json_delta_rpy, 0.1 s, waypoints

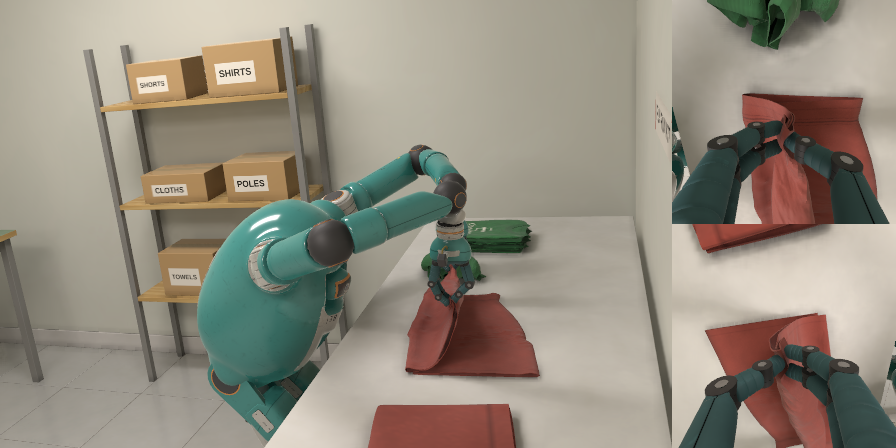R 502 -209 182, -5 0 -100, -100 1 5, 0, tips 0 -7 142, 12 8 145, -12 8 145. L 421 206 106, -8 0 -100, 100 -1 -8, 0, tips 0 7 142, 12 -9 145, -12 -8 145. Base. Camera 819 -1699 809, -34 90 -27, 94 33 -11

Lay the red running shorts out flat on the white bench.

{"right": {"position": {"x": 39.9, "y": 2.5, "z": -31.9}, "rotation": {"roll": 0.1, "pitch": 2.8, "yaw": 0.2}, "thumb": {"thumb_x": 0.0, "thumb_y": 19.0, "thumb_z": -11.0}, "index": {"index_x": 0.0, "index_y": -15.8, "index_z": -7.7}, "middle": {"middle_x": 0.0, "middle_y": -16.7, "middle_z": -8.2}}, "left": {"position": {"x": 21.7, "y": 0.6, "z": -15.8}, "rotation": {"roll": 0.1, "pitch": 2.6, "yaw": 0.0}, "thumb": {"thumb_x": 0.0, "thumb_y": -18.8, "thumb_z": -11.1}, "index": {"index_x": 0.0, "index_y": 16.8, "index_z": -8.1}, "middle": {"middle_x": 0.0, "middle_y": 15.6, "middle_z": -7.7}}, "base": {"forward": -0.8, "left": 0.0, "turn_left": 0.0}}
